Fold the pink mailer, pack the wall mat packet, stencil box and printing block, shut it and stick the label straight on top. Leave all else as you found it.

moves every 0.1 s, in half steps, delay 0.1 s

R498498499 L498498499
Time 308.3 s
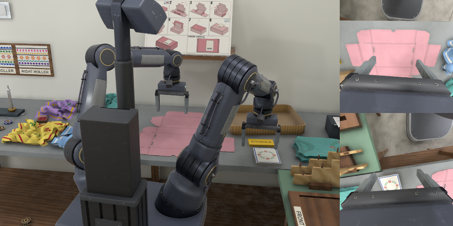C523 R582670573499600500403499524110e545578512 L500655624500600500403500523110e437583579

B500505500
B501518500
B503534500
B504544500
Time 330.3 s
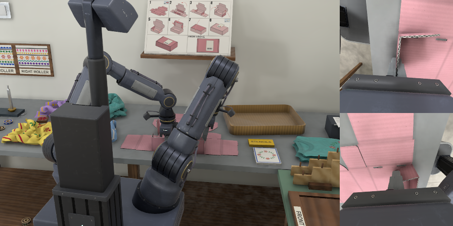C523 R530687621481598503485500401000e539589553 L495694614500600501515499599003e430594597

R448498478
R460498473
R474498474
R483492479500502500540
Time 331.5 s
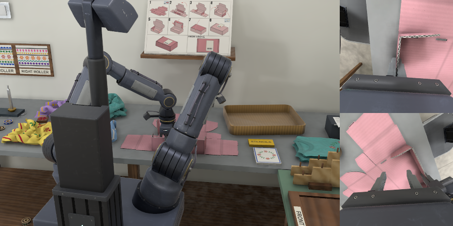C523 R531673630488599503430493429056e534587555 L495694614500600501515499599003e430594597

R537512539493558496500
R539514539494558498500
R539516539494558498500
R541518540495558497500
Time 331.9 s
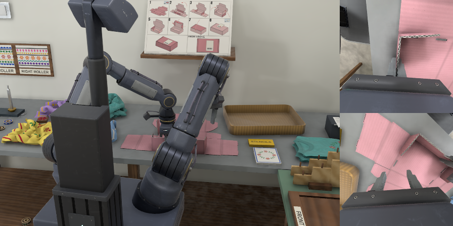C523 R540676638490599502407491466056e534591564 L495694614500600501515498599003e430594597

R541520542495558497500
R541522540494558498500
R541524540494560498500
R540522537497556497500
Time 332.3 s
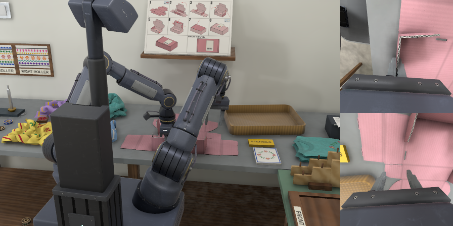C523 R549681647492600501401492508056e534598575 L495694614500600501515498599003e430594597

R525512523499536498500
hold
hold
R498498499
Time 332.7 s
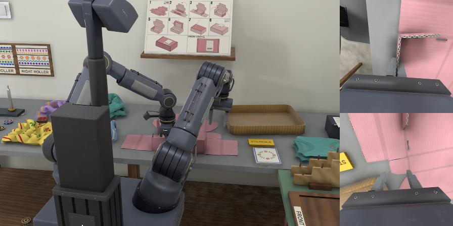C523 R552682650493600501403493524056e534600578 L495694614500600502515498599003e430594597

R498508499
R498546499 L497526497
R500582500 L495532497
R500574500 L494534498
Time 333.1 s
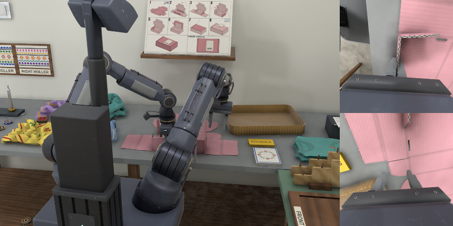C523 R552692650493600501403493524056e535603580 L495694614500600502515498599003e430594597

R498542499
R485514502
R476502504500500500500
R478496505493500502500
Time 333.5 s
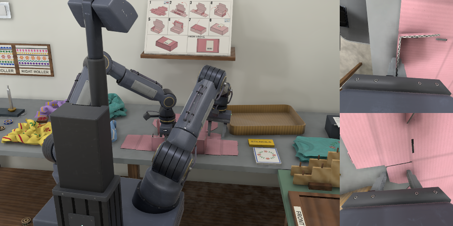C523 R550697651494600501403494524057e535605582 L495694614500600502515498599003e430594597

R487494501487500503500
R487492501484498504500
R488490499484496506500
R486494496492482506500
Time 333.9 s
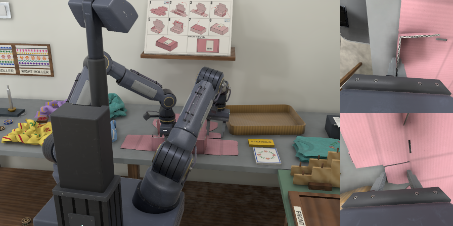C523 R550696651493599491403495523057e534609586 L495694614501600501515498599003e430594597

R487494493498468506500
R488484491504462507500
R488474491506460508500
R486468490511452507500
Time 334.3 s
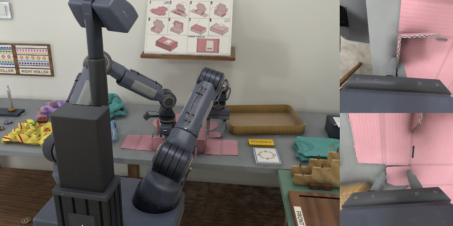C523 R550693649493599490400493498057e535607584 L495694614501600501515498599003e430594597

R482466489513446506500
R476464489512442503500
R470466488510442501500
R463474490511442499500
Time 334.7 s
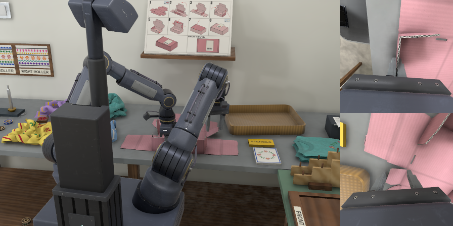C523 R547686647495600497409494460056e536600577 L495694614501600502515498599003e430594597

R461480492509440496500
R459488491505440495500
R455494492502442494500
R453504496499442496500
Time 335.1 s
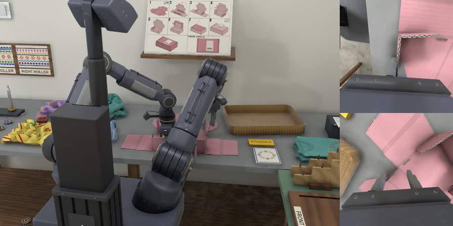C523 R538684645499600500434500425056e534596573 L495694614501600502515498599003e430594597

R458512501499446498500
R460522504500448500500
R465530507500454500500
R472536505500468500500
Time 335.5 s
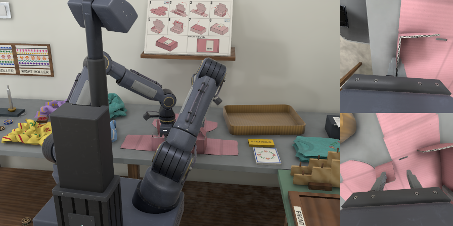C523 R530688646500600500467500406056e534597575 L495694614501600502515498599003e430594597

R476536504500482500500
R483530502
R489520503499498502540
R490502514502496501540
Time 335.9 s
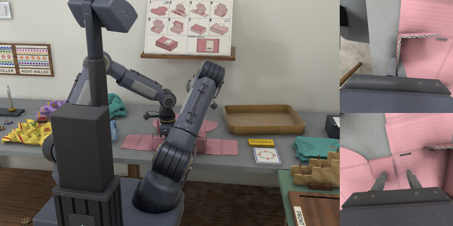C523 R526694647500600500475500403056e533600578 L495694614501600502515498599003e430594597

R487486526504494499540
R505480522504492499540
R527482515502490499540
R539486510502490499540
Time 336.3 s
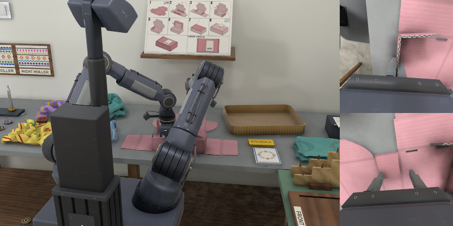C523 R527691651501600502480502402084e533600579 L495694614501600502515498599003e430594597

R541486509502492501492
R538490504500496500500
R535494501498498501500
R533498499496500501500
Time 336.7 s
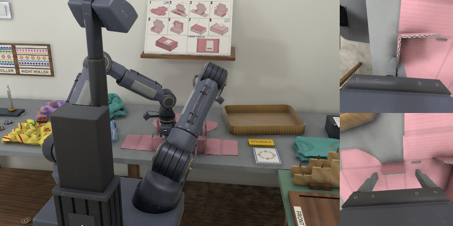C523 R535689652500600502484502401088e536602578 L495694614501600502515498599003e430594597

R532498498496500501500
R519500497
hold
hold
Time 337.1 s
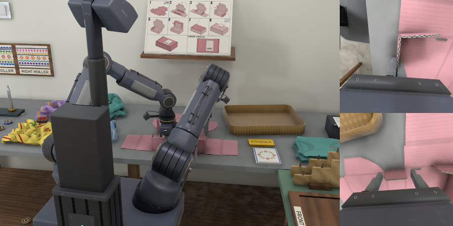C523 R540689652500600500485500401076e538603579 L495694614501600502515498599003e430594597

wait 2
R498500493 L493536496
R497500489 L493538496
R498492483
R497484479498500499500
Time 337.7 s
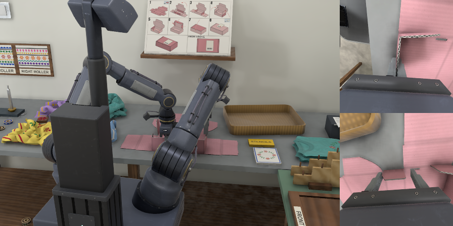C523 R540689651500600501484501401077e538602577 L495694614501600502515498599003e430594597

R495478472
R494478467
R495480464
R494484461
